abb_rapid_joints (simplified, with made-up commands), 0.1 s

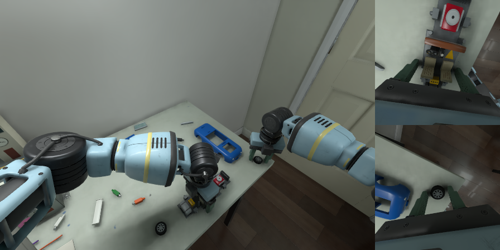R joints 86 36 -76 68 72 -82 44, 585 -289 16, 0 1 -100, -21 -98 -1, 49. L joints 96 6 -101 87 -105 77 -148, 428 -38 12, 1 0 -100, -79 -61 0, 90. Torso joints 453. Base. Head 0 42. Camera 169 0 575, 74 0 -67, 0 -100 0
T_ROB_R: MoveAbsJ [85.9,35.9,-75.5,68.5,71.7,-81.7,43.6], v10, fine, tool0;
T_ROB_R: g_MoveTo 49.5;
T_ROB_L: MoveAbsJ [95.5,5.7,-100.9,86.9,-105.3,77.0,-147.7], v10, fine, tool0;
T_ROB_L: g_MoveTo 89.9;
Set_torso [453.1];
Set_base [0.0,0.0,0.0];
Set_head [0.1,42.1];

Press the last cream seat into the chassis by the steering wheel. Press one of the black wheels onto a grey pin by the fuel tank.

T_ROB_R: MoveAbsJ [85.9,35.9,-75.5,68.5,71.7,-81.7,43.7], v10, fine, tool0;
T_ROB_R: g_MoveTo 10.6;
T_ROB_L: MoveAbsJ [95.5,5.7,-101.0,86.8,-105.3,76.9,-147.8], v10, fine, tool0;
T_ROB_L: g_MoveTo 50.0;
Set_base [0.2,0.0,0.0];
